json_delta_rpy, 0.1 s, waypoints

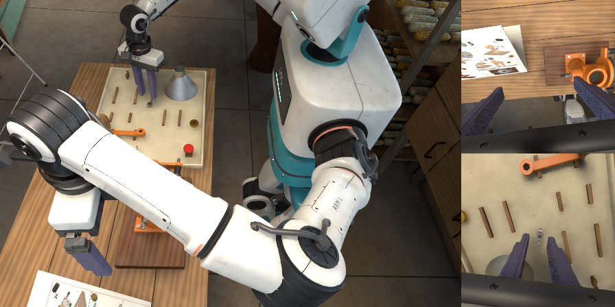R 516 -231 70, -1 4 -100, 92 -38 -2, 33. L 470 350 311, 0 0 -100, 4 -100 0, 128. Base. Camera 306 577 835, -6 -59 -80, -100 2 6

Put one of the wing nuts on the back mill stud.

{"right": {"position": {"x": 1.7, "y": -2.4, "z": -5.2}, "rotation": {"roll": -2.1, "pitch": -0.5, "yaw": 1.2}}, "left": {"position": {"x": 0.7, "y": 0.0, "z": -0.1}, "rotation": {"roll": -0.5, "pitch": 0.0, "yaw": 0.0}}}
